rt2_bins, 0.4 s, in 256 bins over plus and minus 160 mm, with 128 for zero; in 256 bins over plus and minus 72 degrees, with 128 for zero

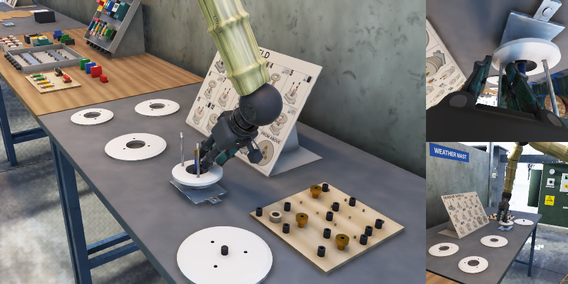R 666 -354 75, 23 61 -76, -88 47 11, 30. Camera -137 -812 555, 78 44 -43, 49 -87 0

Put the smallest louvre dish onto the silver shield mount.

0 127 128 127 128 128 128 164
